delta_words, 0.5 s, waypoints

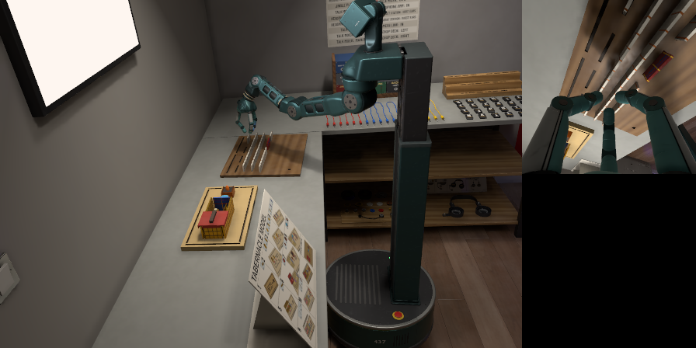R -157 849 1990, -3 98 -17, 99 0 -16, 23, tips 0 -20 152, 17 10 152, -17 10 152. Base. Camera 992, -6 48 87, 99 11 0

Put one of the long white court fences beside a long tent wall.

R right 1 down 79 tipaway 0 close 1t500500500i500500500m500500500 B500500500
